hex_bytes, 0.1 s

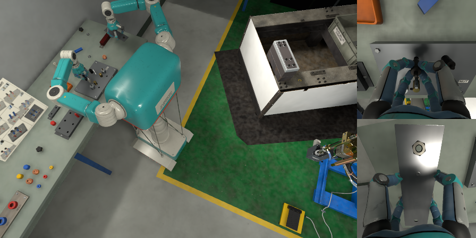R -462 1159 1167, 1 100 -1, -97 1 -22, 53, tips 0 -35 123, 34 0 122, 0 31 122, -31 0 122. L -679 1226 858, 1 100 1, -36 0 93, 14, tips 0 13 123, 15 0 122, 0 -14 122, -13 0 122. Base. Camera 1298, -1 92 40, 100 1 0

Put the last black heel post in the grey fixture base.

800800800800800800B3280080080080080080080080080080080080080280081F800800800FFA80080080080080080080D8077FE800800800800800800
